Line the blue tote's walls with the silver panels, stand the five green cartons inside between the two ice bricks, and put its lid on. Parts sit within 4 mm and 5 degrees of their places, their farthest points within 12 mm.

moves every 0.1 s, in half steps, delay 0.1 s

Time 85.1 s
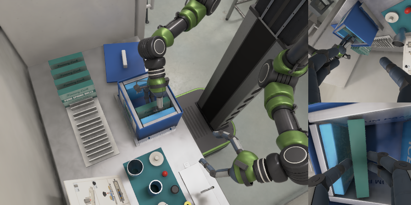C563 R516715353496597476458520588025t500478645i512521646m488521646e565666450 L559679300442556559453536419075t500546646i512455647m488455647e619666362

R502496502t500499500i500501500
R504490499498500500500t500498500i500501500m500501500
R506484497i500501500
R509478493m500501500
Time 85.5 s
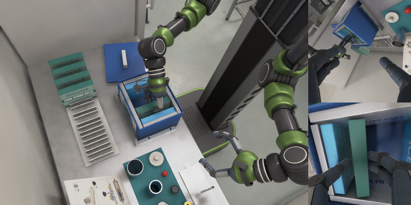C563 R517714353496597476458520588028t500477645i512522646m488522646e565666450 L559679300442556559453536419075t500546646i512455647m488455647e619666362

R510478486498500498500
R512482482
R511490480
R510496486
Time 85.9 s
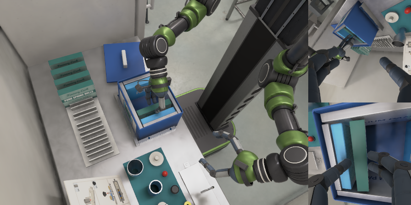C563 R518711350497597475458522588029t500477645i512522646m488522646e564666449 L559679300442556559453536419075t500546646i512455647m488455647e619666362

R505498493
hold
hold
hold
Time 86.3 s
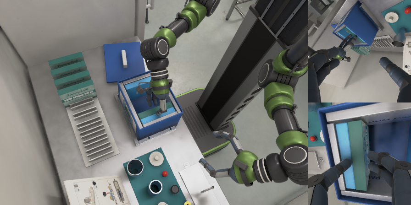C563 R519711349497597475458522588029t500476645i512522646m488522646e564666448 L559679300442556559453536419075t500546646i512455647m488455647e619666362

R501486504
R497472505
R485448512
R470436520502500502500t500498500i500502500m500502500
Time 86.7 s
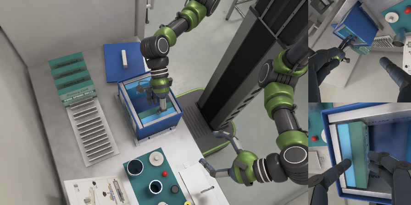C563 R518708349497597475458522588029t500476645i512522646m488522646e564666448 L559679300442556559453536419075t500546646i512455647m488455647e619666362

R446442534
R424460547506500501500
R403480560506500501500
R390492567508500501500
